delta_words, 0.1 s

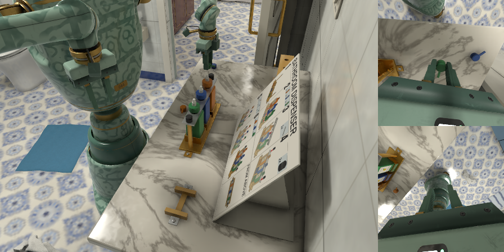R -246 417 584, 0 100 0, -78 0 -63, 33. L 53 565 1014, 1 100 0, 48 0 88, 23. Base. Camera 638, -3 66 75, 100 4 0

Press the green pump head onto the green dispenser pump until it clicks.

R near 1 L left 5 up 50 near 31 ccw 26 close 23 B500500500
